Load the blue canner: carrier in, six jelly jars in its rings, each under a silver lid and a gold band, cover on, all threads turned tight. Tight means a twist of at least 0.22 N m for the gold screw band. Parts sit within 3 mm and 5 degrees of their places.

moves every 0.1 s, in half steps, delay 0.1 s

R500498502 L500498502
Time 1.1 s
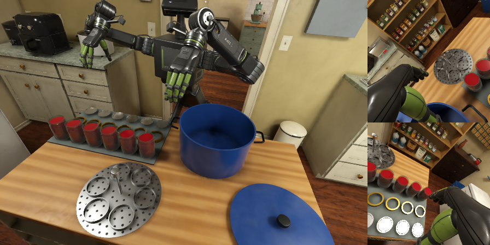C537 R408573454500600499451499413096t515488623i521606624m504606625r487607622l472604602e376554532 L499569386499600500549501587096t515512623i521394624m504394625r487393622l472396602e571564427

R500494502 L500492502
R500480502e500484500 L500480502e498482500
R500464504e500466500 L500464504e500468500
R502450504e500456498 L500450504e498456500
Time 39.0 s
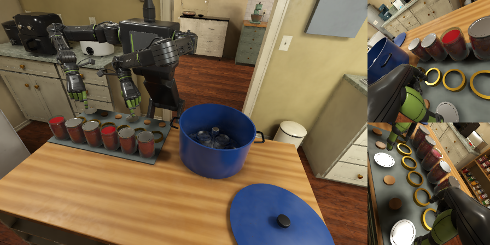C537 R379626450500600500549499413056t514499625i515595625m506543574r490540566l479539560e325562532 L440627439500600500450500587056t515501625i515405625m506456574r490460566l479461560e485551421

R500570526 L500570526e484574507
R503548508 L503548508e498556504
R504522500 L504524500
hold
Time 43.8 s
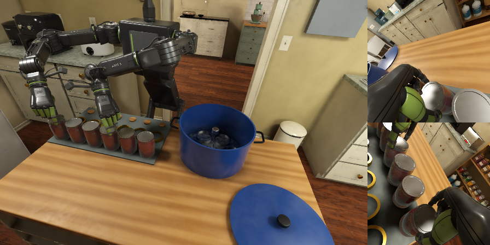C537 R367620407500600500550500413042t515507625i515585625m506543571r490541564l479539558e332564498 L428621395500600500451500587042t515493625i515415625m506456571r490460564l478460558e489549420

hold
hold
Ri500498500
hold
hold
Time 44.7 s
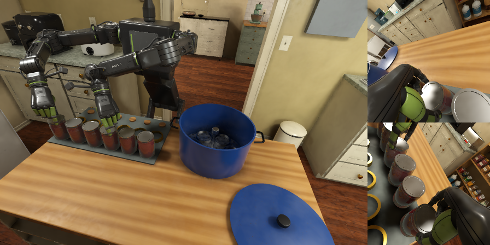C537 R367620407500600500550500413042t515508625i515585625m506543571r490541564l478539558e332564499 L428621395500600500451500587042t515493625i515415625m506456571r490460564l478460558e489549420

hold
R502496502500498500500t500501500i500499500 L502498502500498500500t500499500i500501500
R502496502500496500500t500499500i500499500 L502496502500496500500t500499500i500499500
R502496502t500498500i500502500 L502494502500496500500t500502500i500497500
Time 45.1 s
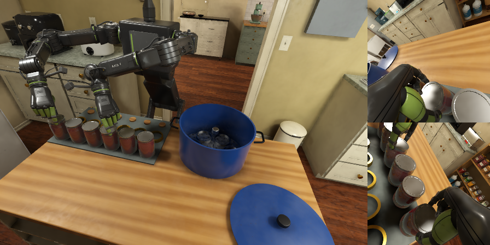C537 R367620407500600500550500414042t515508625i515586625m506543571r490541564l479539558e332564498 L428621395500600500450500587042t515493625i515415625m506456571r490460564l478460558e489549421

R502492502t500495500i500504500 L504492502t500504500i500495500
R502478502t500489500i500511500m500500501r500500501l500500501 L504480502t500511500i500489500m500500501r500500501l500500501
R504468504t500490500i500511500m500500502 L504468504i500490500m500500502
R507466516m500500502r500500502l500500501 L505466514500502500500i500493500r500500502e504474504
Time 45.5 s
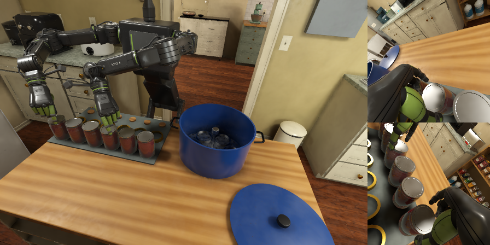C537 R367617407500600500551500414055t515500625i515594626m506543572r490541564l478539558e332564498 L428618395500600500449500586055t515501625i515406626m506456572r490460564l478460558e489548421

R510472529500504500500m500500502l501500501 L508472528500504500500m500500502l501500501
R514478557500508502500t500499500e483486545 L514480555500506500500
R517486581500508502500e478484566 L519488581500508500500
R520498593500508500500e481490571 L524496595500508500500l500501501
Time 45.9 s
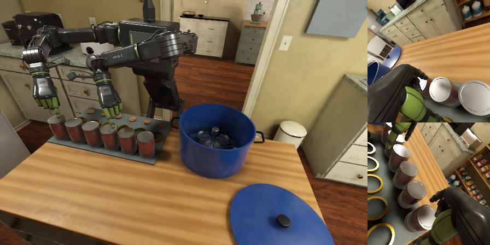C537 R369612415500600500548500412061t515495625i515599625m506543574r490541566l479539559e329561504 L430613404500600500452500588061t515504625i515402626m506456574r490460566l479460559e491543421

R522512591500508500500 L524510591500508500500
R518540567502506500500 L518540567502506500500
R511564539 L511566539502504500500
R507564514 L505564516
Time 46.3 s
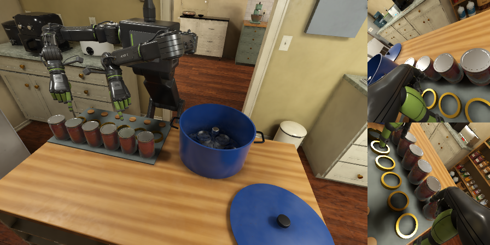C537 R373618432500600500543500410061t515495625i515599625m506543574r490541566l479539559e326561519 L434619420500600500456500590061t515504625i515402626m506456574r490460566l479461560e491544421

R504546504500500500500 L504546504
R502522502 L502522502500500500500
R502504504
hold
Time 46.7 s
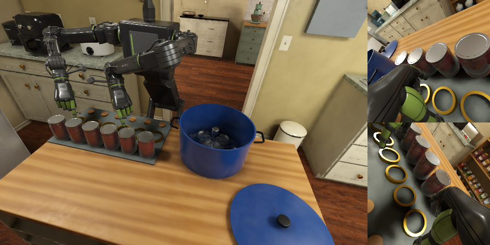C537 R373627433500600500543500410061t515495625i515599625m506543574r490541566l479539559e326564519 L434627421500600500457500590061t515504625i515402626m506456574r490460566l479461560e490550420

hold
hold
Lt500501500i502499500m500500504
Lt500503500i504496500m499495523
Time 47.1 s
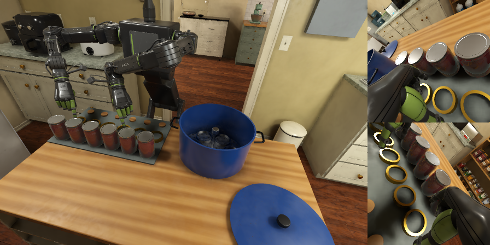C537 R373626433500600500543500410061t515495625i515599625m506543574r490541566l479539559e326564519 L434627421500600500457500590061t515505625i515402626m506456574r490460566l479461560e489550420

Lt500506499i507494499m499472544
L504498502t501506499i507494499m500448543
Lm501446524
Lm501468505
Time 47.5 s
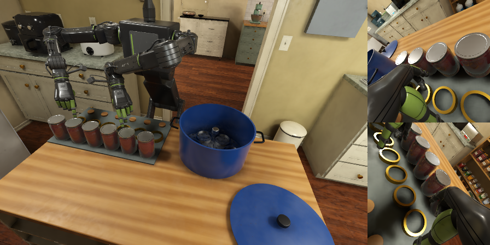C537 R373626433500600500543500410061t515495625i515599625m506543574r490541566l479539559e326564519 L434627421500600500457500590089t515511623i523395624m505418624r490460566l479461560e490550420

Lm501484500
hold
hold
hold
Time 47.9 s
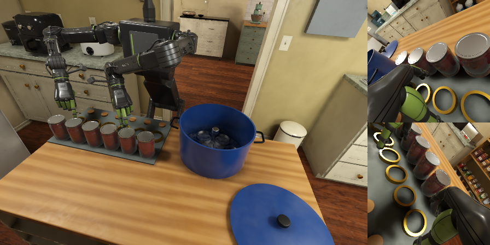C537 R373626433500600500543500410061t515495625i515599625m506543574r490541566l479539559e326564519 L434627421500600500457500590096t516512623i524395625m506394626r490460566l479461560e490550420

Ri501500500m500500503
Rt500497500i504503500m499503518
Rt500495499i506506499m499518538
Rt500494499i507506499m500550545
Rt500495499i505504499m501553531
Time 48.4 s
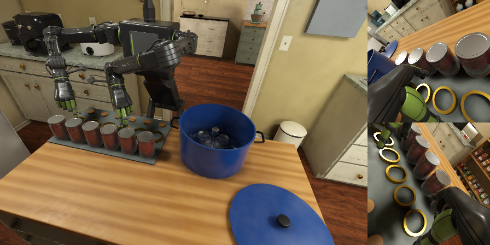C537 R373626433500600500543500410072t515491624i520603625m505553605r490541566l479539559e326564519 L434627421500600500457500590096t516512623i524395625m506393626r490460566l479461560e490550420

Rm501538510
Rm501520500
hold
hold
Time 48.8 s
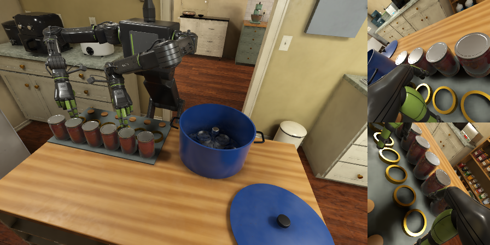C537 R373626433500600500543500410096t515488623i524606624m506604625r490541566l479539559e326564519 L434627421500600500457500590096t516512623i524395625m506393626r490460566l479461560e490550420

R502512502t500504501i500498501m500497500 L502512500t499496501i500503501m500503500
R502530502t500508501i500495501m500495500 L502530500t499493501i500505501m500505500
R504552502t500507501m500495500 L502552502e488528501
R504562500t500504501m500499500 L502564502m500504500e482536503
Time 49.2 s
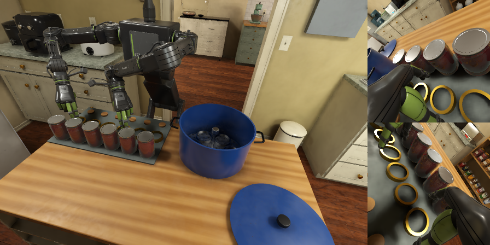C537 R373631433500600500543500410094t515493624i523602625m506602625r490541566l479539559e326565519 L434632421500600500457500590092t515506624i523401626m506397625r490460566l479461560e489552420

R502552502t500503501i500498500m500498500r500500499l500500499 L502554500t500499500m500504500
R502536504t500500501i500497500m500497500r500499500l500500501 L504534500
R504512502t500499500l500500501 L504512502t500498501i501492498m500501500
Rm500499500r500500501 Li500493498r500500499l500499499
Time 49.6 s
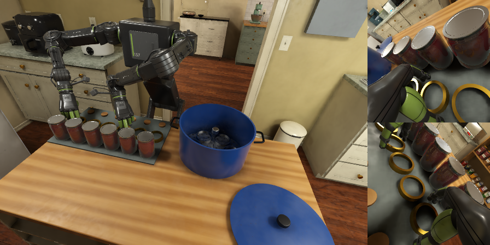C537 R373641433500600500544500410089t515495625i523598625m506599625r490540566l479539559e327569517 L434642421500600500457500590087t515505624i523404627m506401625r490460566l479461560e487559421

L502498502t500501500i500498499r499500500
hold
Rt500505500i500494500m500494500 Lt500499500i500499500m500501500
R500500498t500511500i500488500m500488500 L500502500t500496500i500502500m500504500l500501501
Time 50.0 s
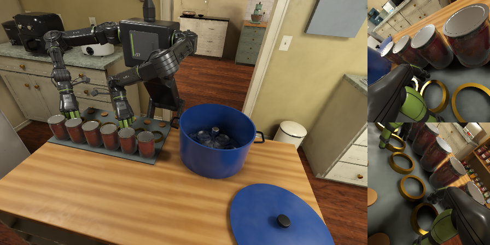C537 R373641433500600500544500410088t515495625i523598625m506598625r490540566l479539560e327569517 L434642421500600500457500590089t515505625i523401626m506401625r490460566l478460559e487559421

R500504496t500511500i500488500m500488500 L500504500t500489500i500510500m500512500r501500500
Rt500510499i500495500m500490500 Lt500490500m500512500
Rt500498499m500495500 Lt500490500i500508499m500512500l501500500
Rt500507500i500496500m500497500r500500499l500500499 L502498502t500501500i500509500m500501500
